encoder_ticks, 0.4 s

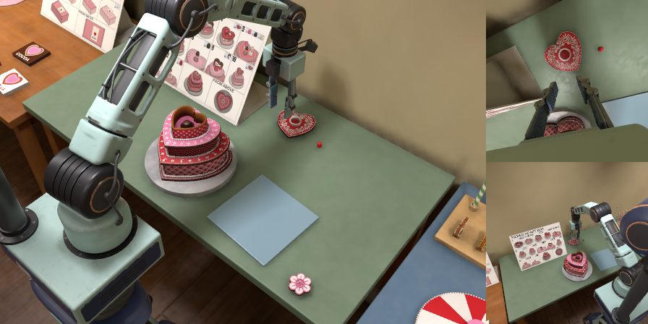R joints -6 49 -11 74 10 59 0, 634 -3 109, -1 0 -100, -11 -99 0, 47. Torso joints 418. Base. Camera -253 -627 1074, 51 44 -74, 65 -76 -1
1979,2605,1924,2886,2159,2718,2051,47,418,0,0,2048

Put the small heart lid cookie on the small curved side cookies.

2015,2741,1938,2698,2157,2759,2019,47,418,0,0,2048
